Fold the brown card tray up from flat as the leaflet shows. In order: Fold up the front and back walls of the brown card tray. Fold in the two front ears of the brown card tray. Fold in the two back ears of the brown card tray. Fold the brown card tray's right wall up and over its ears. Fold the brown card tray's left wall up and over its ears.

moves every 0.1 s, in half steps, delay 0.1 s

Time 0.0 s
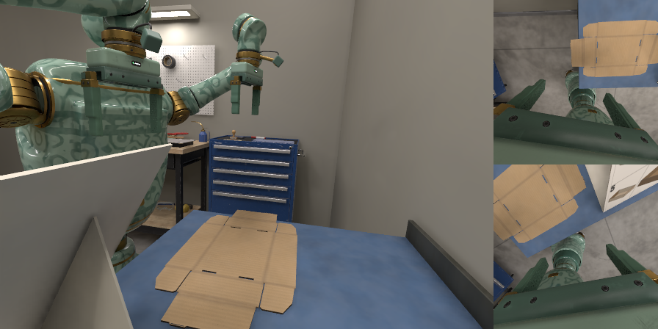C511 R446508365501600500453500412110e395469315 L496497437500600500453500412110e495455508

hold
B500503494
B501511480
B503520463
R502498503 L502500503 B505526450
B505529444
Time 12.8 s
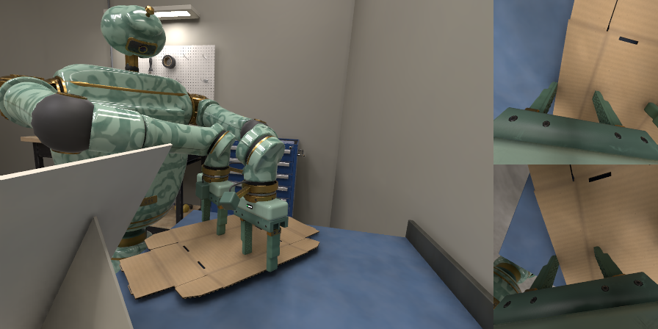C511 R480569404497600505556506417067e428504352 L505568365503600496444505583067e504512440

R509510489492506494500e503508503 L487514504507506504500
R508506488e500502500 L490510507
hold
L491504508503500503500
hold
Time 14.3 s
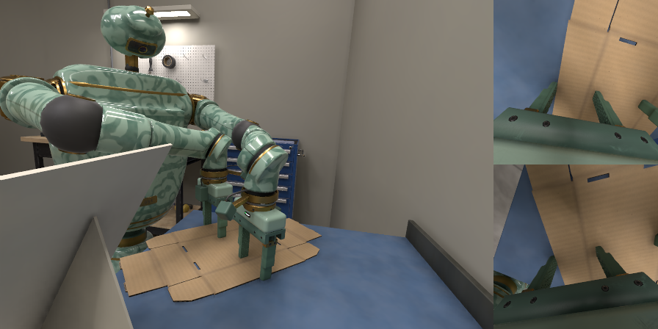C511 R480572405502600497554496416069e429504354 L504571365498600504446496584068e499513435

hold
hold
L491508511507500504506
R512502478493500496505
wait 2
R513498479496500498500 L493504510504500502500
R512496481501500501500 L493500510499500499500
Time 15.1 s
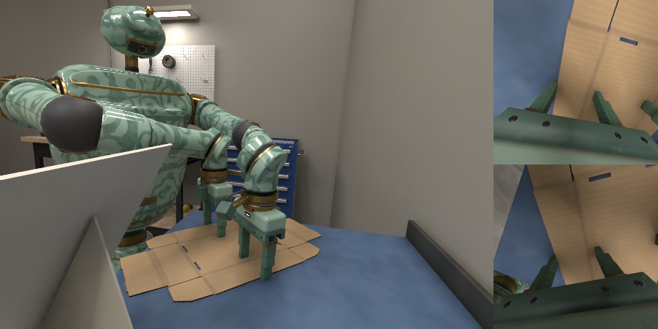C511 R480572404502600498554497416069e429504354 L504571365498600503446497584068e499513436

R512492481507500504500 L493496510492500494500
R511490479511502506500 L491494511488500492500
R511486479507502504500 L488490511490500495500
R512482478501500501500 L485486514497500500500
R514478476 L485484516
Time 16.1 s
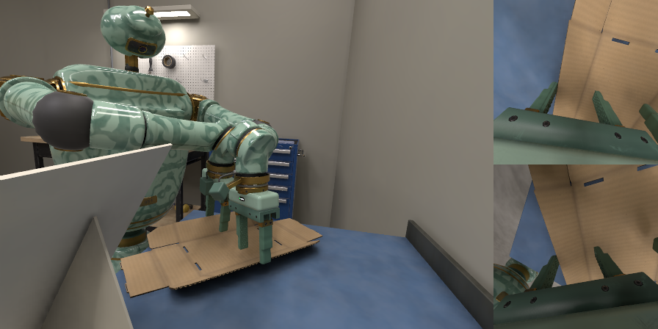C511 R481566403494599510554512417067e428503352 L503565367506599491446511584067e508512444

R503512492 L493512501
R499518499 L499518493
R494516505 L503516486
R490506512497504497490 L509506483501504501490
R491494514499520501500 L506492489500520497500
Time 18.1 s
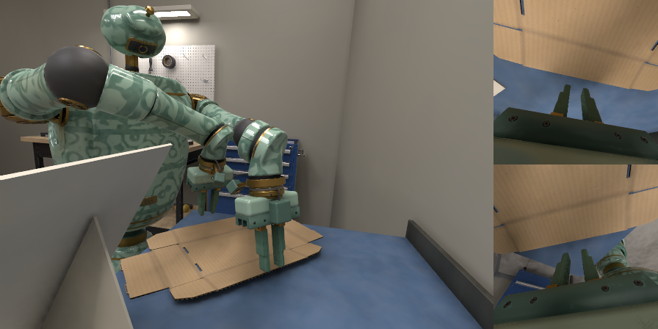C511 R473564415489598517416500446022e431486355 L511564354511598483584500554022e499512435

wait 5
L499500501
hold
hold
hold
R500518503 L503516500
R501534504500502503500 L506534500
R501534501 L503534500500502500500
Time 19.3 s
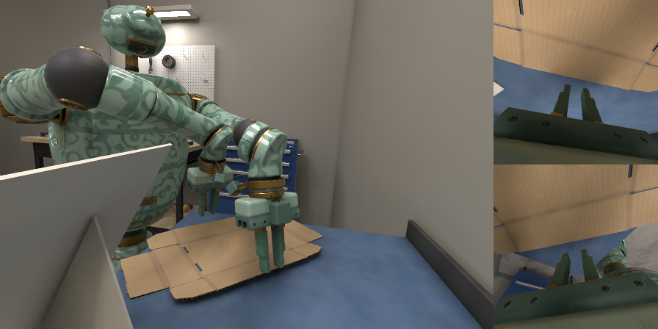C511 R473567415489598518416500446022e432489356 L511566354511598483584500554022e498513435

R503524497 L498524504
R505514490 L493512512
R509504486 L491502517
R507500488 L491498514
R507498488 L490500512501500501500
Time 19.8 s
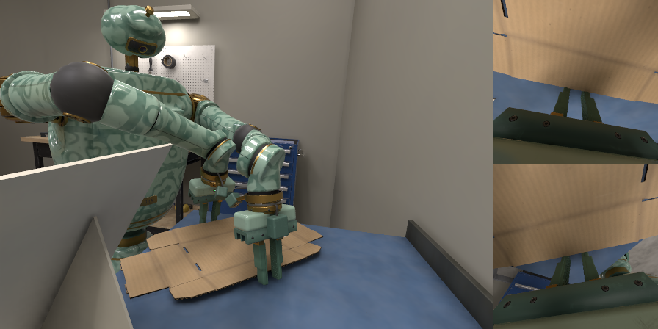C511 R474572414488598518416499447022e432492356 L511570355512598482585500553022e500516438

R509492483 L490496512
R512484481 L488490514
R514482476 L487488515
R514484476 L487488518504500504500
L484488521511500509500
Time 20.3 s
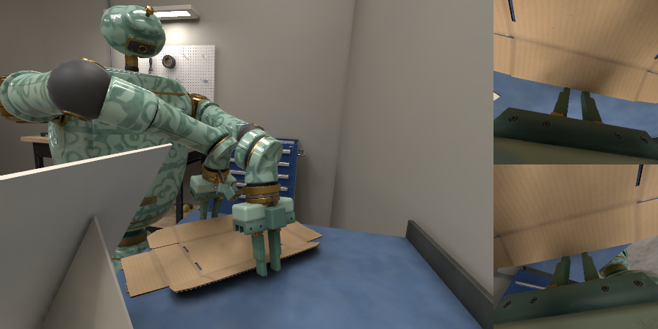C511 R475568413487597520415499447022e432490356 L510567357512597481585500553022e503515440

R509500483 L481490523519500515500
R507502488 L479498528522500515500
R506502489 L478504532519500512500
L476508536515500510500
L475506537511500509500
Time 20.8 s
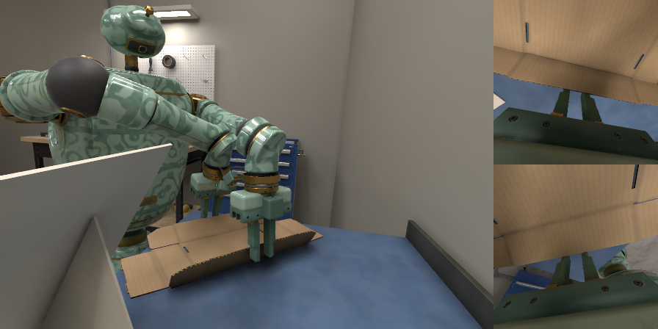C511 R475568412487597519415499447022e431490355 L506563363504600495585500553022e503513439

L478508535508500506500e518502519
L481510529507500504500
L484508523
L485510519
R504496493496500496500 L490514515
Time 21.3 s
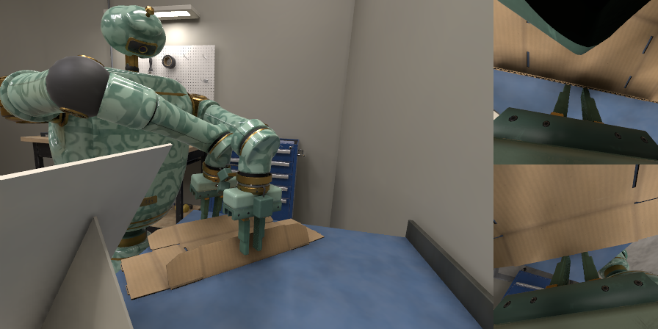C511 R476568412488598518415499447022e431490355 L501565370500600499585500553022e507514443

R505492490492500494500 L493514512
R508488488486500491500 L493514510
R511484482481500488500 L494518508
R516484474479500487500 L494518508
R521490467479500487500
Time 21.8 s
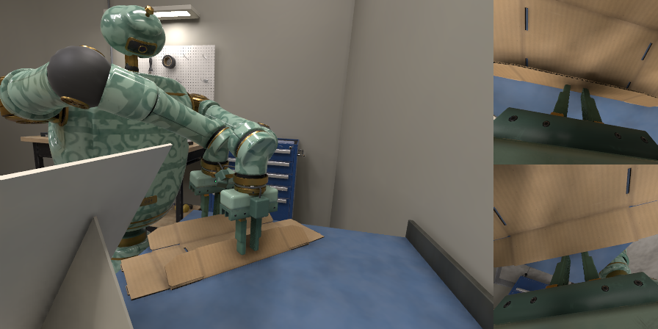C511 R477565410495600508415500447022e432483357 L500566372500600499585500553022e507515444

R525498460476500486500
R527508456478500488500
R527514458479500487500
R522516465479500487500
R515514475482500489500
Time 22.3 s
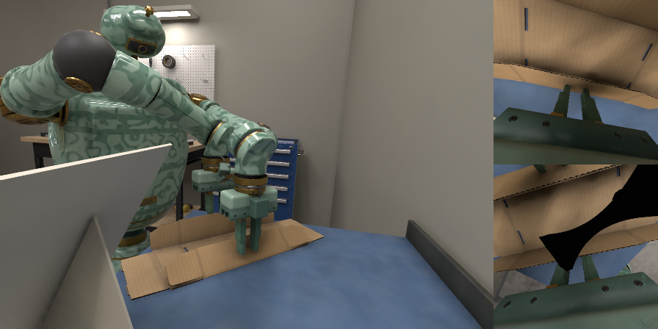C511 R482565401507599489415500447022e433479360 L500566372500600499585500553022e507515444

R513510479486500491500
R511512482488500493500
R509512483489500494500
R508512488492500494500
R506512489493500496500
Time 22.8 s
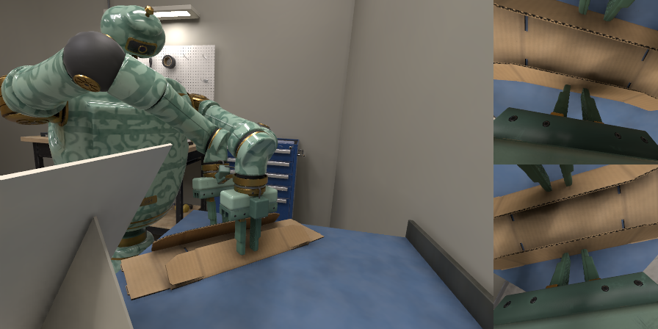C511 R485568397513597479415500447022e435479362 L500566372500600499585500553022e507515444

hold
R503508494
hold
hold
R499496501503500503500 L501502499
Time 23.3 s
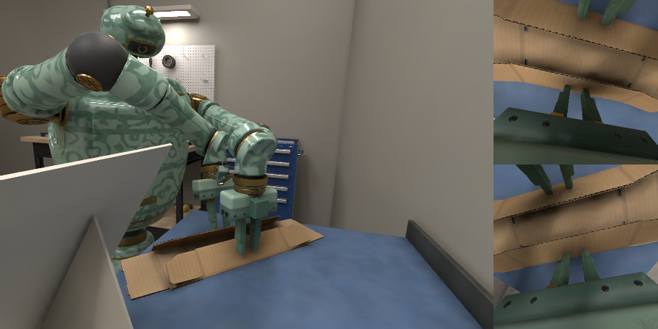C511 R485569397514596477415500447022e435479363 L500566372500600499585500553022e507515444

R493484510507500504500 L507490490501500501500
R487478521511500506500 L515486478497500497500
R479480533514500509500 L521484467492500494500
R475480540515500510500 L524480461488500492500
R475474540514500509500 L524474461488500492500
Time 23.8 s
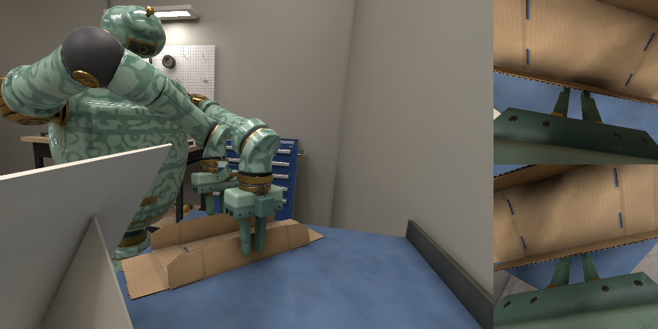C511 R481565403508599486415499447022e434477362 L504563366502600496585500553022e505512441

R483454529512500507500 L518456472
R488440511510496507503 L512440489497496497504
R485456487507472510500 L519452523499470496500
R479480465504446513505 L531476556499446493504
R475492452505434514500 L540488575499434493500
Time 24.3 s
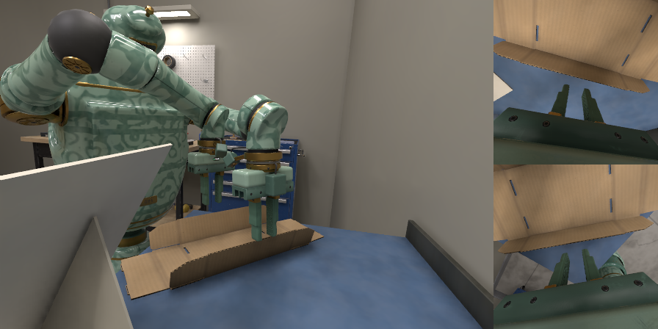C511 R476553405501600495424498435030e429474356 L509552366508599492575499566030e509506444

R472492447504432516504 L541488585499432493504
R467490444502432514500 L531490597499432493500e554472578
R461490443502432514503 L516494608500432494504e548466581
R454494447504434516500 L500500612500430494500e540464578
R448498453502434517504 L489504611500430494503
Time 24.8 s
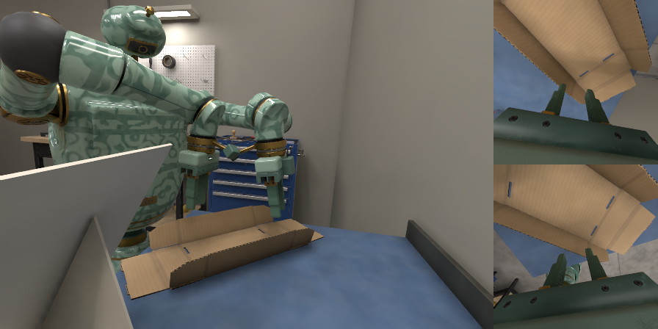C511 R467551390489599496480494402037e419479344 L517550391519598498520498598038e523499465

R443504468501432516500e473522474 L484508606500432494500
R441508481502432514504 L482508598500432494504
R444510487504434516500 L481506591502432496500
R451510491501438516500 L483506579502436496500
R470506498501462510500 L491504546503460497500
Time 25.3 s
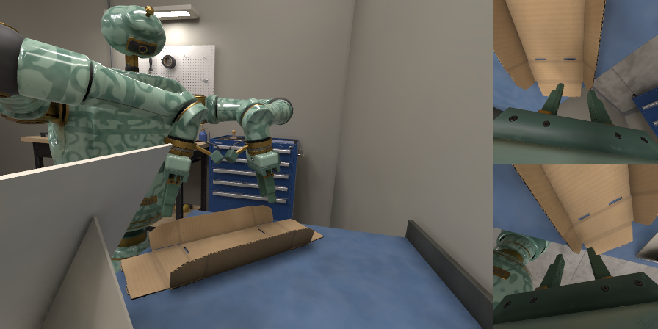C511 R452552383479597489543499410045e412485339 L513552418522597510457500590045e527490480

R489502500 L497502517503486500500
R499500499499498501500
hold
R499502501 L500502503
R500520500500498500500 L500520508501496499500
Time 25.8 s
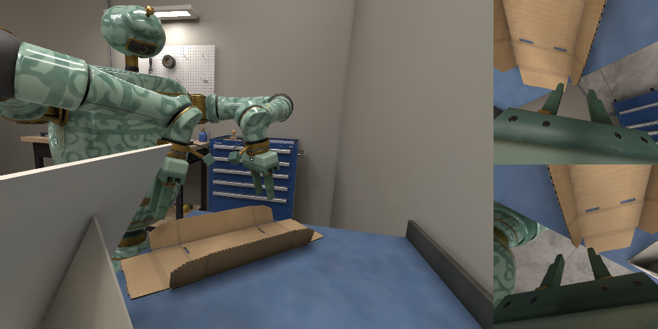C511 R450553382478596486554500416045e413485339 L513552422521597514447500585045e527489481

R503538497500496500500 L498540513501494499500
R503546497 L500548508
R501544499499500499477 L501544504500500500477
R503528494 L504528496
R508512488500500500470 L508512488499500499470
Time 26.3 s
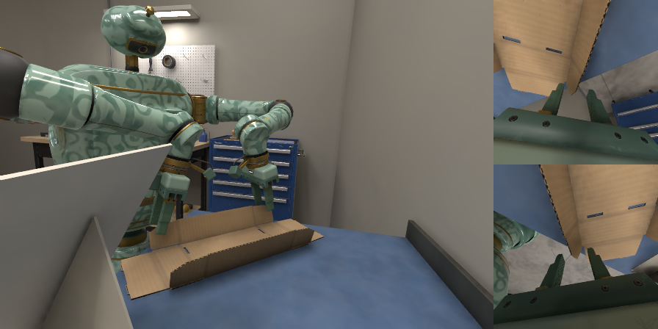C511 R451563382478596485555500417022e414493339 L513563424521596515445499583022e528496481

R509504483e493514496 L509504483
R509506486501498499500 L508506485
R509506486501496499500 L508508488500504500500
R509506489501490499500 L505508490499510501500
R510506488499472499500 L506508489499528501500
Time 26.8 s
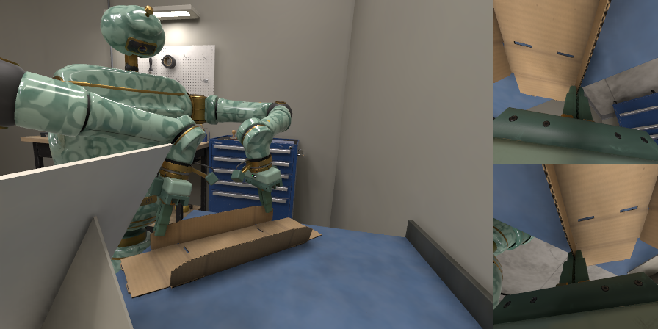C511 R453563378478596485558500418002e413494338 L515563420522596515447499585002e527497479

R513506485500452497500 L509508481499548501500
R522506482500430497500 L508508471499570501500
R529506481500412497500 L505508465499588501500
R536506486500400497500e489552497 L499506460497598500500
R538506491499392499500e485562498 L492506459497606500500
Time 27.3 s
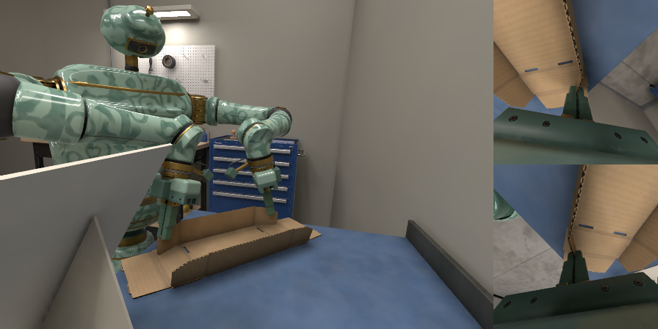C511 R459563374491597476594500467002e411502337 L517563413525597500506499600002e527504482

R540506501499390499500 L483506461499610499500
R539506507499390499500 L477506467499610499500
R535506517500388497500 L470506474500610500500
R529506522500388497500 L465506480500610500500e495536515
R525506526499390499500 L465506489499610499500
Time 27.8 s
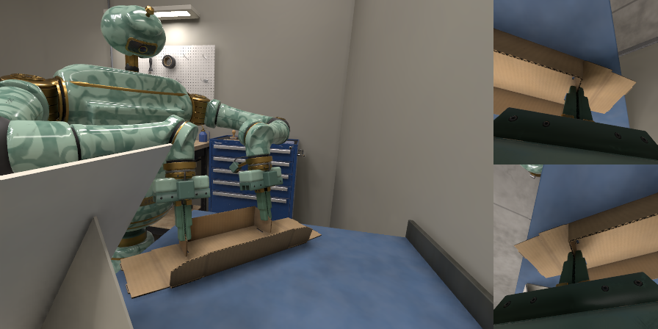C511 R470563377516597481577500564002e406517338 L511563404511597478589500546002e526512485

R516506529499392499500e478552509 L466506496499606499500
R509506527499404499500e478546509 L470506503499594499500
R501506518499428499500 L480506508499570499500
R493506496497492500500 L506508503500508497500
R488506470499556501515 L530508500500444497514
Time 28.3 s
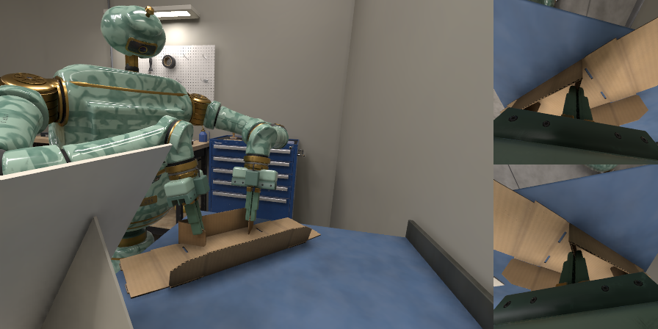C511 R474563384526597497511500599002e404525340 L502563403492597475596501472002e525516486

R481506463499586501504 L541508503500412497505
R479504465499594501511 L538502506500404497500
R477498475499590501500 L532496511500410497507
R475496479499580501515 L526494514499420499529
R479488487499564501500e513466496 L519488512500436500500
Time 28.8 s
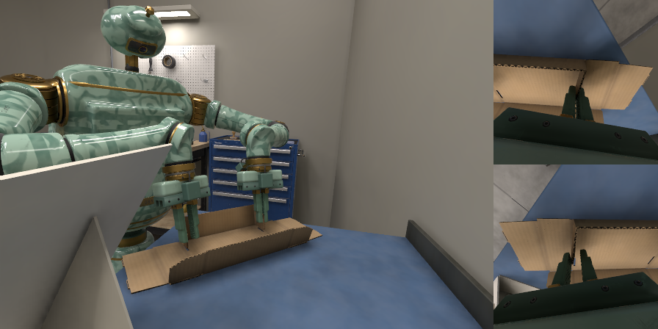C511 R469564376516597479580500560031e407514337 L512564405513597478586500550019e526512486

R485478492500548500500e511464498 L512478510500454500500
R490458495500530500500e510450496 L508458509500470500500
R493442496499522501504e510442496 L507444504500478500504
R502452485499536501500 L514452492501464499500
R510470469501556501500 L526470478501444499500
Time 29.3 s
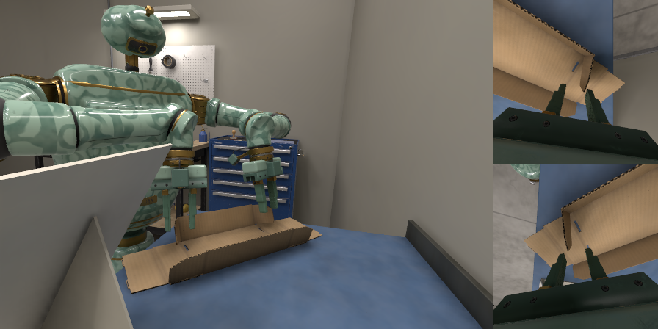C511 R466554373507596474597500526037e409501337 L515554406520597484561500579037e527502482

R514480457501564501500 L534480469500434500500
R516482450500566500504 L539484466500434500504
R516490447500568500500 L544492465501434499500
R518502443500566500500 L547500462499434499500
R518510443500566500500 L545508463499434499500
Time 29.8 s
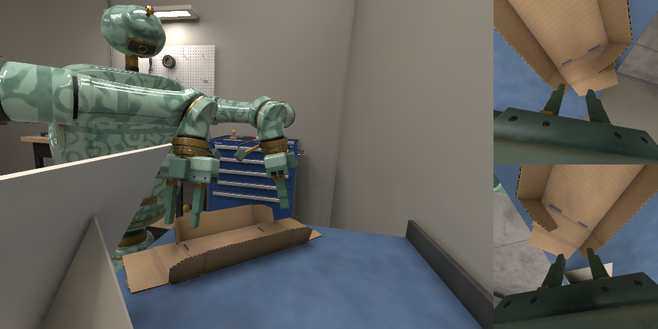C511 R470550360490597476593500464041e412492338 L526550397526597500503499600041e524495467

R516510447500566500504 L542512466500434497504
R516508452497566500500 L539510469500434497500
R511508459497560500500 L532508473499438499500
R506506478500536500500 L519506485499462499500
hold
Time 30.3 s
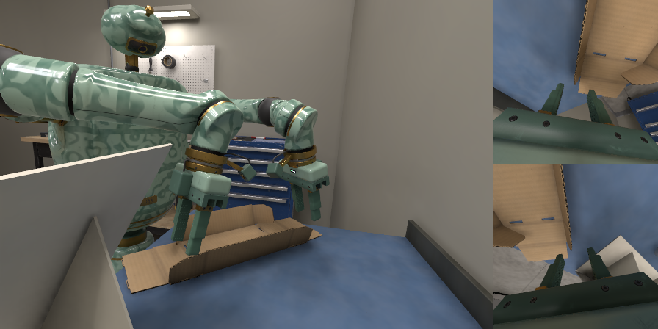C511 R474553347478596485557500418045e415490340 L536552388521597515446499584045e516494452

hold
R499498501499500499500
hold
L500500500500500500500
hold
